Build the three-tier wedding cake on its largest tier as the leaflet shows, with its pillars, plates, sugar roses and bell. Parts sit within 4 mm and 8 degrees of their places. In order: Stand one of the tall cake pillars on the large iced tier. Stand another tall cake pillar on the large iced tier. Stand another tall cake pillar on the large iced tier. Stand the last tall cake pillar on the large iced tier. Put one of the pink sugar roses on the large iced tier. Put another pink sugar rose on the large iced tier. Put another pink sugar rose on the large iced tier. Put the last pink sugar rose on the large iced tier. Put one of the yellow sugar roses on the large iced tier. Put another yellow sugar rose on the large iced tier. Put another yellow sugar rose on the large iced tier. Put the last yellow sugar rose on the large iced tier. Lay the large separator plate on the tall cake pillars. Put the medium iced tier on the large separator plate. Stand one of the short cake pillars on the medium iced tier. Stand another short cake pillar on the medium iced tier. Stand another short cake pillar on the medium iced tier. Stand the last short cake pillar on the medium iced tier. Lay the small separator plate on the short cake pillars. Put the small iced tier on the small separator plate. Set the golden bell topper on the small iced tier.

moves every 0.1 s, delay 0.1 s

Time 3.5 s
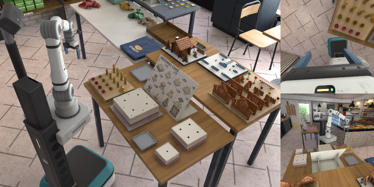C541 R377765655499600499583500444110e379668571

hold
R503500500
R508500500
R520503499
R532508499500501500460
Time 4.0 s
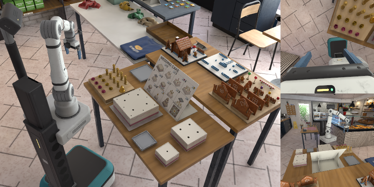C541 R379765655499600499583500444110e380668571

R544513499500503500460
R550515498500505500460
R553516498500508499460
R553517498500509499460
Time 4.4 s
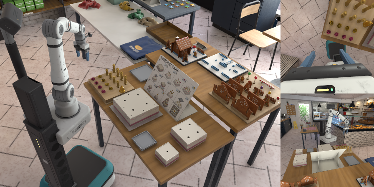C541 R398770655498600500580501440079e382669573

R554518499500509499464
R554518498500508499500
R554518498500508499500
R553518498500507499500
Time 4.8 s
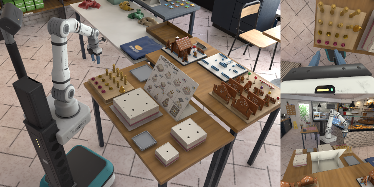C541 R420778654499600500572501431043e388670580

R553518499500508499500
R553518499500508499500
R554519499500509499500
R553520498500511499500
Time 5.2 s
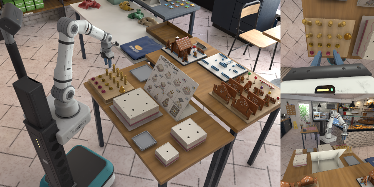C541 R442785653499600500564501423038e398674589

R552520499500509499500
R551520499500505499500
R543520499
R532519499500501499500
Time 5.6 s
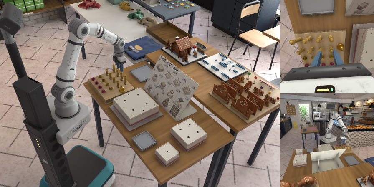C541 R464794652499600500555500417038e411680596

R518518500
R508519500
R502515500
R500509500
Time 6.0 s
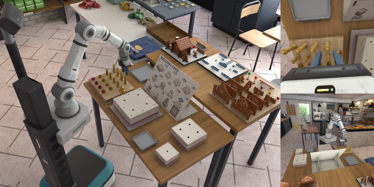C541 R471802652500600500555500416038e419685600

R499503500
hold
hold
R500501500
R500505500
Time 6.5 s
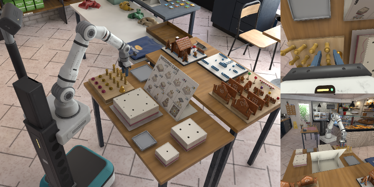C541 R470803652500600500555500416038e420686601

R499511500
R499519500
R499527500
R500530500
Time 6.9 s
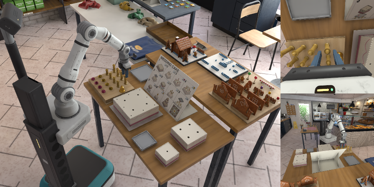C541 R470808652500600500555500416038e421687603

R500529500
R500523500
R500515500
R500507499
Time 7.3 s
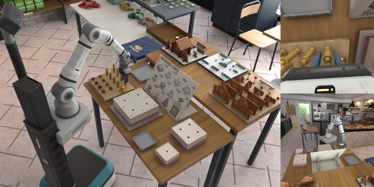C541 R470820652500600500555500416038e426692607

hold
hold
R500500500500500500462
hold
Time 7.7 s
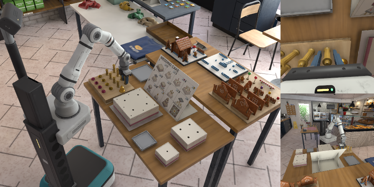C541 R470821652500600500555500416038e427693608

hold
hold
hold
hold
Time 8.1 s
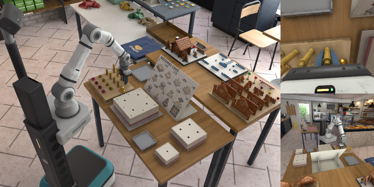C541 R470822652500600500555500416023e427693608

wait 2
R500493500
R500484500
R500473500
R500467499
R502466491
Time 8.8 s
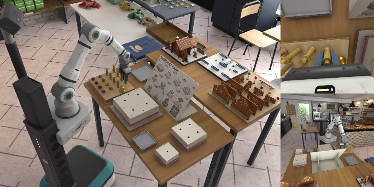C541 R470816652500600500555500416023e424690606

R504470480
R507474465
R509477454
R510479448
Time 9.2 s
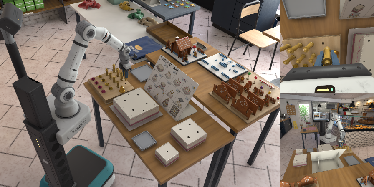C541 R472803644500600500555500416023e419683597

R510481447
R511483446
R511484446
R511485445
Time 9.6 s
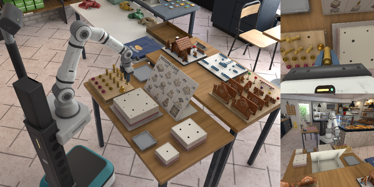C541 R476795622500600501555501416023e415677583

R511486446
R511487445
R511488445
R511488445
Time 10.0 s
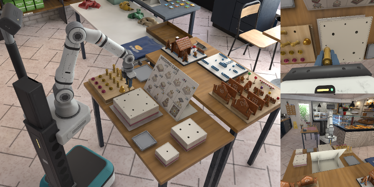C541 R480789600500600501555501416023e411674573

R511488445
R511489446
R510492449
R508498460
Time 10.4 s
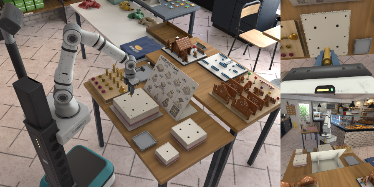C541 R485784577500600501555501416023e409672565

R507503472
R504510486
R502515495499500500500
R500513499
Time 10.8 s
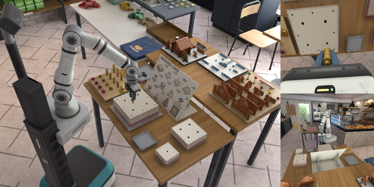C541 R487785564500600501555501416023e411673562

R500507500
hold
R500501500
hold
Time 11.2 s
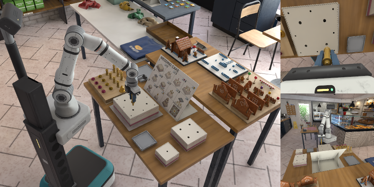C541 R487788564500600500555500416023e413674562

hold
hold
R499505501
R499511501
R499517501
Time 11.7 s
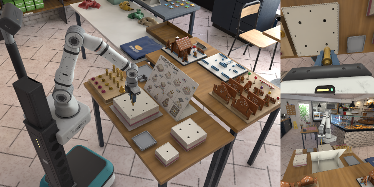C541 R487789564500600500555500416023e413674562

R499519501
R499519501
R499518501
R500518501
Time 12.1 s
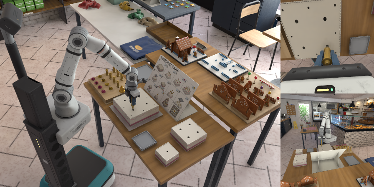C541 R487797565500600500555500416023e418676562

R500519500
R499517500
R499513500
R500507500
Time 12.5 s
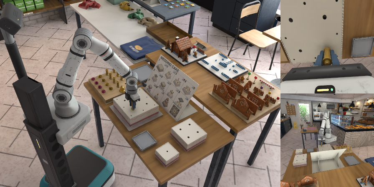C541 R487805565500600500555500416023e423678562

hold
hold
hold
R499500500500500500515
hold
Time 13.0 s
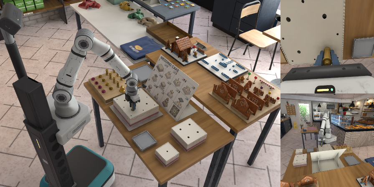C541 R487806565500600500555500416023e424679562

hold
hold
hold
hold
R501496500
